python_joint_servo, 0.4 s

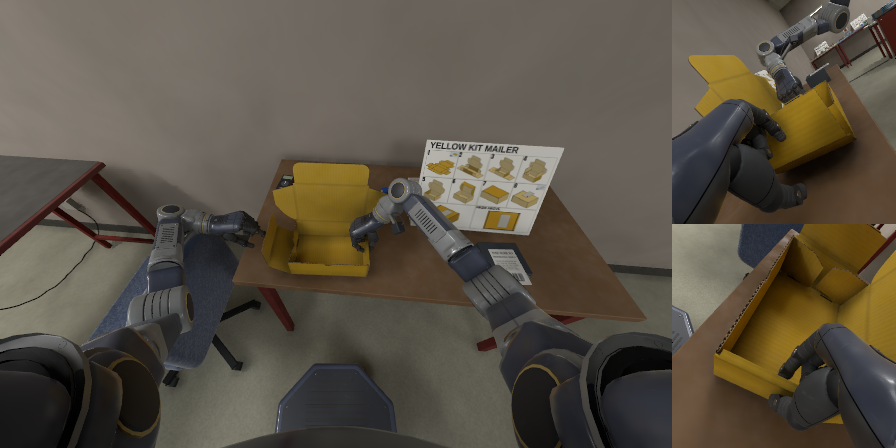R joints 25 50 -60 62 73 -85 -59, 494 -87 43, -19 -9 -98, 6 99 -10, 3, tips 13 28 123, 19 46 119, 6 46 63, -10 44 55, -22 42 50. L joints 36 47 -19 34 84 -110 -104, 503 246 83, -2 -62 -78, -8 78 -62, 36, tips 15 -11 125, 15 -82 125, 6 -44 75, -10 -40 66, -22 -40 59. Torso joints 610. Base. Head 0 52. Camera 108 1 665, 62 0 -78, 0 -100 0
right.servo_j([0.440, 0.865, -1.042, 1.089, 1.276, -1.486, -1.025])
right.gripper.move(0.003)
right.move_thumb(0.013, 0.028, 0.123)
right.move_index(0.019, 0.046, 0.119)
right.move_middle(0.006, 0.046, 0.063)
right.move_ring(-0.010, 0.044, 0.055)
right.move_little(-0.022, 0.042, 0.050)
left.servo_j([0.635, 0.817, -0.330, 0.590, 1.464, -1.920, -1.808])
left.gripper.move(0.036)
left.move_thumb(0.015, -0.011, 0.125)
left.move_index(0.015, -0.082, 0.125)
left.move_middle(0.006, -0.044, 0.075)
left.move_ring(-0.010, -0.040, 0.066)
left.move_little(-0.022, -0.040, 0.059)
torso.move(0.610)
base.move(0.000, 0.000, 0.000)
head.move(-0.001, 0.899)

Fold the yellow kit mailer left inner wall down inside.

right.servo_j([0.439, 0.856, -1.040, 1.070, 1.283, -1.479, -1.044])
right.gripper.move(0.000)
right.move_thumb(0.019, 0.062, 0.109)
right.move_index(0.021, 0.030, 0.109)
right.move_middle(0.006, 0.045, 0.063)
right.move_ring(-0.010, 0.044, 0.056)
right.move_little(-0.021, 0.042, 0.050)
left.servo_j([0.578, 0.731, -0.301, 0.684, 1.497, -1.876, -1.759])
left.gripper.move(0.038)
left.move_index(0.015, -0.083, 0.125)
